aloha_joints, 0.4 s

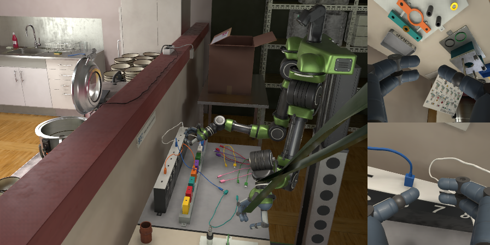R joints 7 -1 98 51 -56 23, 662 -211 200, 96 -4 -28, 7 -92 38, 25, tips 0 -22 129, 12 21 130, -12 21 130. L joints 62 10 123 -25 -99 -113, 293 657 293, 36 20 -91, -65 75 -9, 25, tips 0 22 129, 12 -20 131, -12 -20 131. Torso joints 717. Base. Camera 360 1651 1097, 15 -91 -39, -99 -17 1
[1.088, 0.179, 2.146, -0.439, -1.722, -1.977, 0.20, 0.000, 0.022, 0.129, 0.012, -0.020, 0.131, -0.012, -0.020, 0.131, 0.126, -0.020, 1.715, 0.886, -0.982, 0.406, 0.20, 0.000, -0.022, 0.129, 0.012, 0.021, 0.130, -0.012, 0.021, 0.130, 0.717, 0.000, 0.000, 0.000]

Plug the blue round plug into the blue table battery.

[1.089, 0.179, 2.146, -0.440, -1.722, -1.978, 0.20, 0.000, 0.021, 0.130, 0.012, -0.021, 0.131, -0.012, -0.021, 0.131, 0.277, 0.052, 1.853, 0.700, -1.543, 0.364, 0.20, 0.000, -0.022, 0.130, 0.012, 0.020, 0.130, -0.012, 0.022, 0.130, 0.717, 0.000, 0.000, 0.000]
